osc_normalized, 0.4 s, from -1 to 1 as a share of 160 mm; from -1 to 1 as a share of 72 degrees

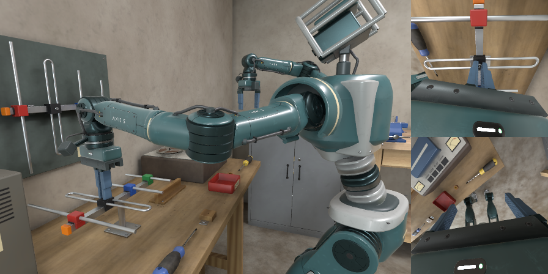R 457 -85 305, 0 0 -100, 0 -100 0, 110. L 334 645 128, -2 -1 -100, 98 21 -2, 8. Base. Camera -249 823 366, 74 -65 -18, -67 -75 -2

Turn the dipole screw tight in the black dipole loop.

[0.000, 0.000, 0.000, 0.000, 0.000, 0.000, -1.00, 0.000, 0.000, 0.000, -0.013, 0.001, -0.641, 1.00, 0.000, 0.000, 0.000]
